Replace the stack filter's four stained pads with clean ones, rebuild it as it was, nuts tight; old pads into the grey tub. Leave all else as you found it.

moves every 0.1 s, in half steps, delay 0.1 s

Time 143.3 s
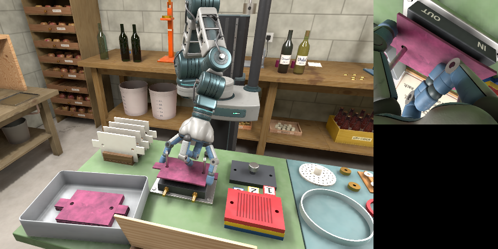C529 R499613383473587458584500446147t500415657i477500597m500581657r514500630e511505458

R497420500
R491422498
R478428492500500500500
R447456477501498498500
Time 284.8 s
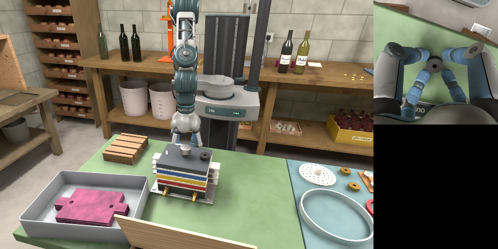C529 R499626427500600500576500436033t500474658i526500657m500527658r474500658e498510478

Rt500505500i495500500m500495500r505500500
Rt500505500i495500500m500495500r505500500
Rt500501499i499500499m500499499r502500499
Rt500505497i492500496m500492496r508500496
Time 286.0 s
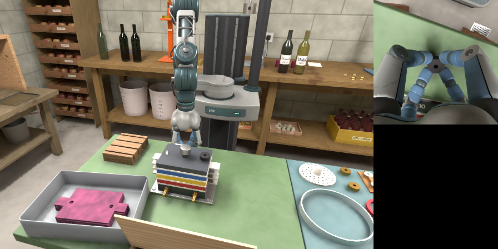C529 R499621427500600500576500436023t500479656i521500657m500521657r479500657e497507482

R500388500
R498386499500500500500
R494392485
R490402465
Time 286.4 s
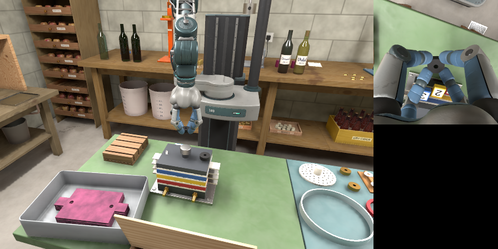C529 R498597427500600499576499435023t500479656i521500657m500521657r479500657e497500493

R480432434
R470464408e489524423
R465488392e488536404
R464498390e488540399
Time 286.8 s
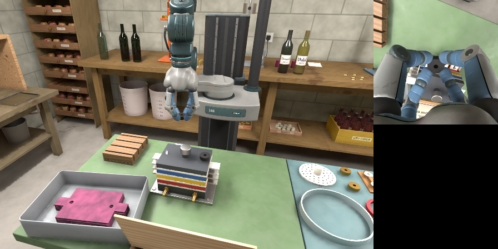C529 R493585412500600500576500435023t500479656i521500657m500521657r479500657e495504479

R464502390
R466506394
R476516426
R488522461
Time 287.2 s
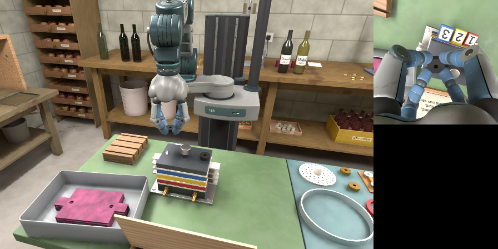C529 R486585390501600501576500436023t500479656i521500657m500521657r479500657e492512460

R496516486
hold
hold
hold
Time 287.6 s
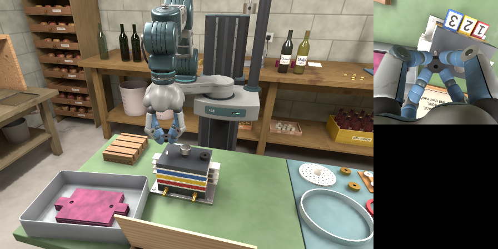C529 R485588387500600500576500436023t500479656i521500657m500521657r479500657e492513458

R498518499
R498536499
R500536500
R500526500
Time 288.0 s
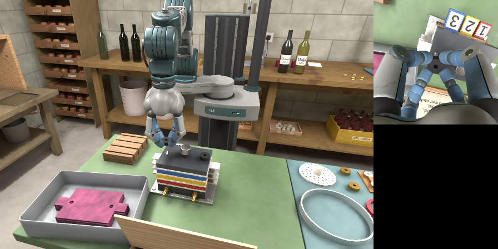C529 R485593387500600500576500436023t500479656i521500657m500521657r479500657e492514457

R500516500t500510496m500482491
R500510500
R500506500
R500506500
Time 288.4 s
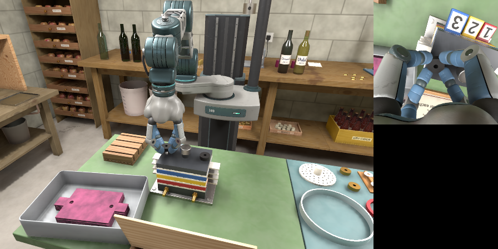C529 R485596387500600500576500436023t500479657i521500657m500521657r479500657e492515457

R500508500
R500508500
hold
hold
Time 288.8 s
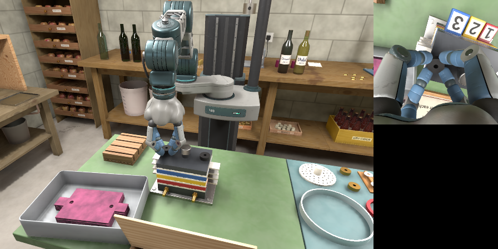C529 R485597386500600500576500436023t500479657i521500657m500521657r479500657e492515456

R499502502500536500500
R500500500500572500500e500502503
R500500500500588500500
R500500500500584500500
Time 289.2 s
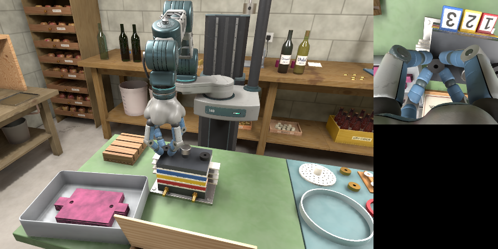C529 R485597386500600500551500414023t500479657i521500657m500521657r479500657e492515457

R500496500500554500500
R500492500
hold
hold
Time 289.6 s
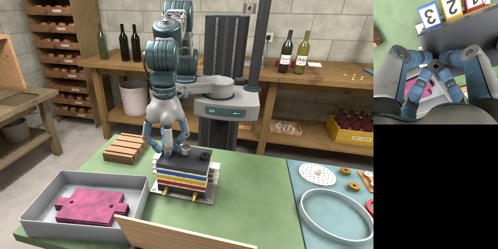C529 R485597386500600500521500402023t500479657i521500657m500521657r479500657e492515457

R500496500t500505498i491500496m500491496r509500496
R500498500t500500499i499500500m500501500r499500500
Rt500498500i502500500m500502500r498500500
R500494500t500497500i503500500m500503500r497500500
R500474500
R500456500
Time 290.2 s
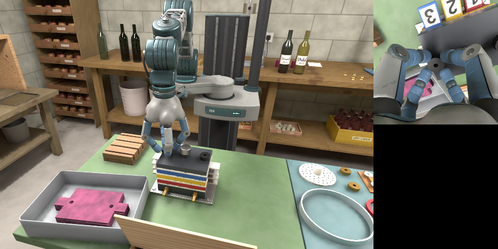C529 R485595386500600499521499402030t500476657i524500657m500524657r476500657e492514457

R500466500t500499500i501500500m500501500r499500500
Rt500499500i501500500m500501500r499500500
Rt500499500i501500500m500501500r499500500
Rt500499500i501500500r499500500
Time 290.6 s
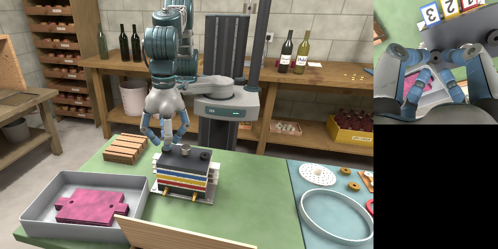C529 R485590386500600500521500402032t500475657i525500657m500526657r475500657e492513457

R502500501500494500500t500504500i496500500m500496500r505500500
R500500500500458500500r505500500
R500500500500422500500m500496500e497508500
R500500500500404500500t500504500i496500500m500496500r505500500
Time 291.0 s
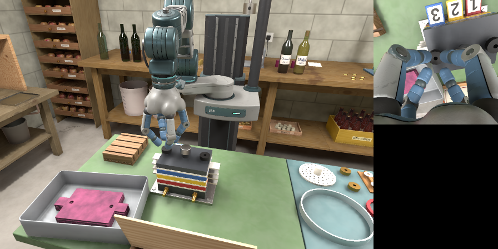C529 R485590386500600500549500413025t500478657i522500657m500522657r479500657e492514457

R500500503500400500500t500504500i496500500m500496500
R500500500500398500500t500501500i499500500m500499500r501500500
R500500500500400500500t500503498i494500497m500494497r506500497
R500500500499400502500t500501500i498500500m500498500r501500500
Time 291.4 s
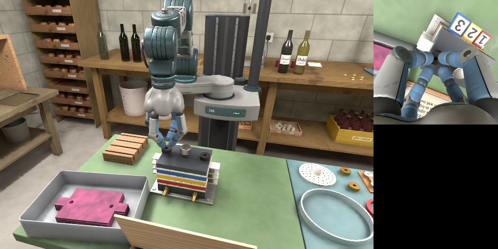C529 R485591386501600500595499469018t500481657i519500657m500519657r482500657e492514457

R500500500499400502500t500503499i495500498m500494498r506500498e500508503
R500500500500400500500t500507497i490500495m500490495r511500495
R500500500500400500500t500510495i485500492m500485492r516500492
R501500498499400502500t500496502i505500502m500505502r496500502
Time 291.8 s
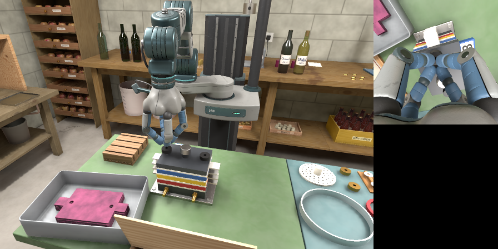C529 R485590386501600500594499533006t500487655i512500654m500512654r489500654e492515458

R503500500499400502500t500496502i504500502m500502502r497500502
R500500500500398500500i503500502r498500501
R500500500500406500500t500504498i494500498m500493497r506500497
R500500500500442500500t500509496i487500494m500487493r513500493
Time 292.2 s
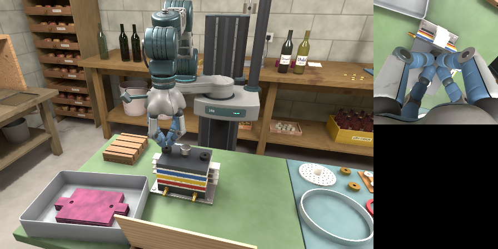C529 R485591386501600500540500592009t500484656i513500655m500513655r488500655e492515458

R500500500499478502500t500509496i487500493m500487493
Rt500496503i506500503m500506503r493500503
hold
R499500502
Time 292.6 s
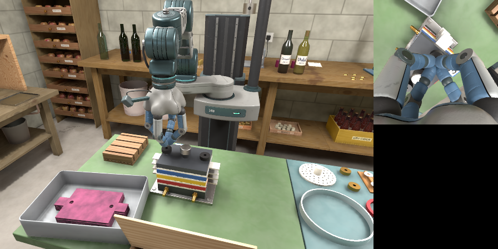C529 R485591386500600499531501595011t500485657i514500656m500514656r486500656e492515458

R499510502e498508499
R500522500e498512496
R501524498e498514496
R500520500500508500500e498510496
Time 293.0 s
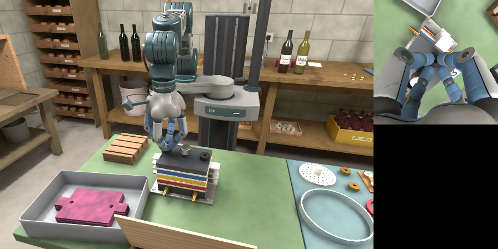C529 R485594386500600499531501595015t500483658i516500657m500517657r483500657e492516458

R502512501500546500500
R500510500501588498500
R500510500501610498500i501500501
R500510500501614498500r499500501
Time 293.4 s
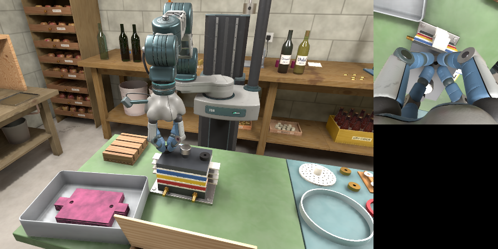C529 R485594386500600499575500566014t500483658i516500657m500516657r483500657e492516457

R500510500500614500500m500502501
R500510500502614501500i502500501e503506500
R501510498503614500500e501506498
R500510500501614498500m500502502e498504499
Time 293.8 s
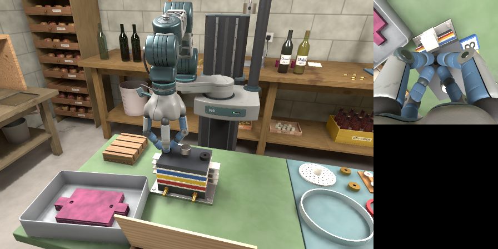C529 R485594386500600500599500488014t500483658i516500657m500516657r483500657e492516457

R500510500501614498500r498500501
R500510500500614500500i502500501
R501510498501614498500
R500510500501614498500m500503502
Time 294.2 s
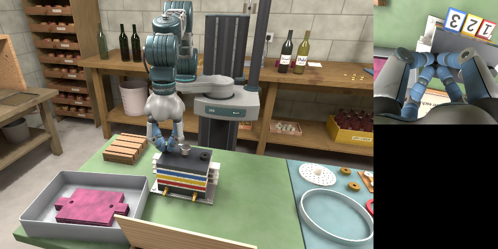C529 R485594386500600499558499418014t500483658i517500657m500516657r483500657e492515457

R500510500503614500500
R500510500503614500500i502500501e501502496
R500510500501614498500t500499499m500504501e498504499
R500510500500614500500i502500501r498500501e501502496
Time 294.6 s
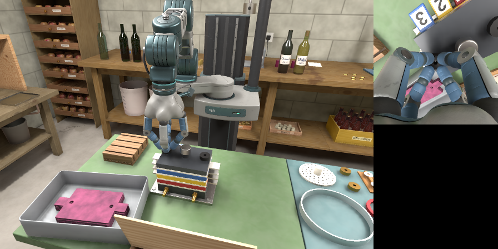C529 R485594386500600499478499402014t500483657i517500658m500516657r483500657e492515457

R500510500501614498500e499498494
R500510500501614498500r497500501e498502496
R500510500501614498500t500501499i496500498m500498499r503500498
R500510500501614498500t500505498i490500495m500491496r509500496
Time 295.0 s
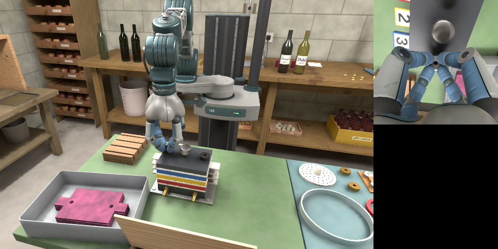C529 R485595386500600500413500451015t500482656i517500657m500517657r483500657e492514457

R500508500501614498500t500509496i484500491m500484492r516500492
R500508500500612500500t500512494i478500488m500479488r522500488
R500508500500612500500i481500489m500482489r519500489e500504497
R500508500500614500500t500509495i482500490m500483490r518500490
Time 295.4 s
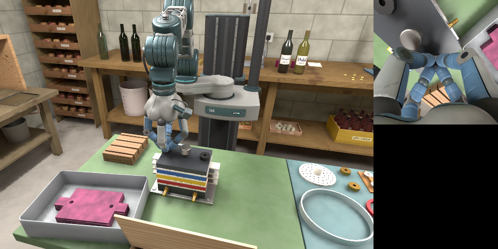C529 R485595386500600500405500531009t500485655i514500656m500514656r486500656e492513456

R500508500500614500500t500508496i483500491m500484491r517500491
R500508500501614498500i484500491m500485492r516500491
R501508498501614498500r516500492
R501508498500606500500t500507496i485500492m500486492r515500492
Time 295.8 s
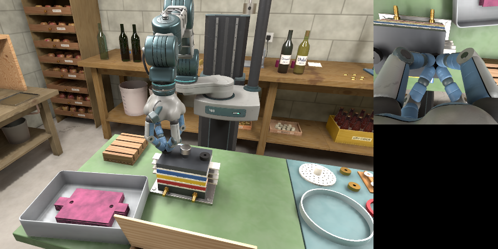C529 R485595387500600500459500591009t500485655i514500656m500514656r486500656e493512456

R501508498500568500500
R501508498500526500500t500507497m500486493
Ri486500493m500487493
hold
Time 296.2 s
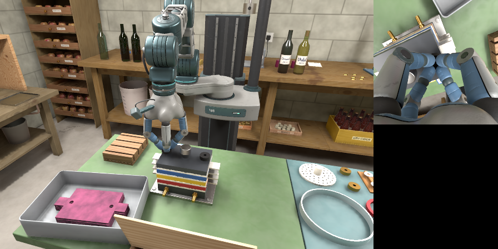C529 R485595387500600500488500599009t500485655i514500656m500514656r486500656e493512456

R500506500t500506497i487500493r513500493
R500496500i488500494m500488494r513500494
R500484500500492500500t500505497m500489494r512500494e497506503
R501482498500454500500t500503499i491500496m500492496r509500496
R500488500498412499500
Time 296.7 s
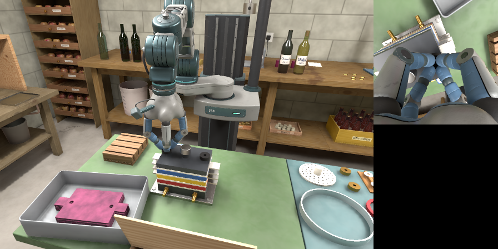C529 R485593386500600500482500598003t500488654i511500655m500510654r489500655e493512457

R500500500500392500500t500495504i506500503m500507504r494500503
R498502499500392500500t500495503m500507503
R500500500500430500500r495500502
hold
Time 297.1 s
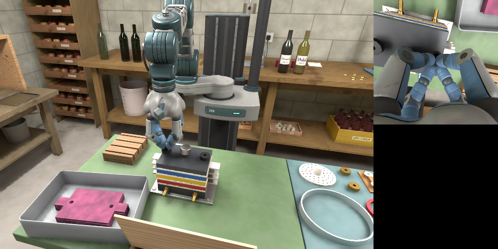C529 R485593386500600500420500560013t500484657i515500657m500516657r485500657e493512457

hold
R500500500500454500500i501500500
R500500500500408500500
R500500500500390500500
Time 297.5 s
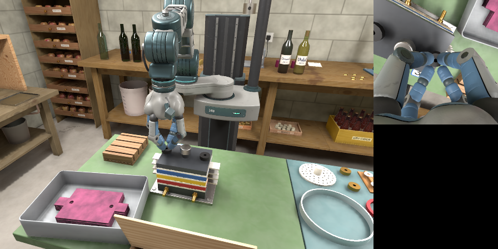C529 R485593386500600500407500536016t500483657i517500658m500517657r483500658e493512457

R500500500500388500500
R500500500500386500500e497510500
R500500500500388500500
R500500500500388500500
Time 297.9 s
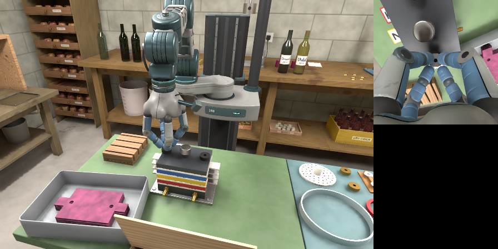C529 R485593386500600500406500465016t500483657i517500658m500517657r483500658e492513457

R500500500500388500500
R500500500500388500500
R500500500500388500500
R500500500500388500500e498506499
